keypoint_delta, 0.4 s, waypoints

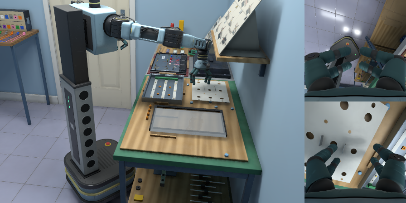R 299 688 1545, -3 99 -15, -96 -7 -27, 78, tips 19 -47 131, 19 47 131, -19 46 131, -19 -46 131. L -234 663 2046, 0 100 0, 99 0 11, 15, tips 19 16 109, 19 -15 109, -19 -15 109, -19 16 109. Base. Camera 777, 1 47 88, 100 -2 0

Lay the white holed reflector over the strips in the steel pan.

R562508492504491448499505525t500500500i500500500m500500500r500500500 L500500500504500501495500500t500500500i500500500m500500500r500500500 B500500500
